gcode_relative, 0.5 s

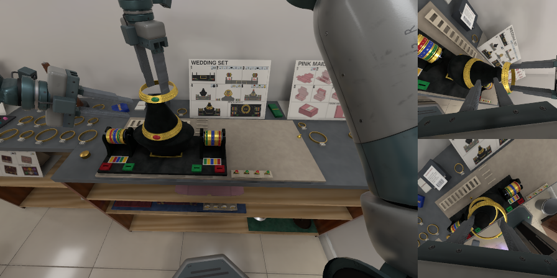R 595 103 318, -1 0 -100, -78 -62 1, 76. L 553 201 277, 45 -71 -55, 29 -46 84, 37. Base. Head -6 46. Camera 135 -5 549, 69 -8 -72, -11 -99 0

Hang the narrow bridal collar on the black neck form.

T1 G91 G1 X1.7 Y6.0 Z-44.9 A0.2 B0.2 C-3.1 S78.8
T2 G91 G1 X0.1 Y-0.6 Z0.0
